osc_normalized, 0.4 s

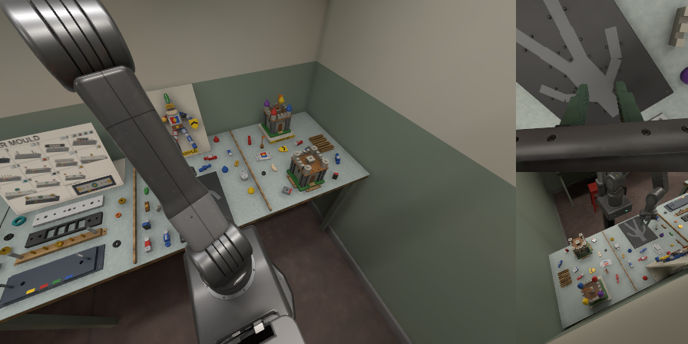R 423 71 100, -3 1 -100, 56 83 -1, 33. Base. Camera -98 -29 744, 58 -25 -77, -39 -92 0

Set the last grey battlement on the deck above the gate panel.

[0.086, 0.611, -0.132, -0.018, -0.034, -0.159, 0.39, 0.000, 0.000, 0.000]
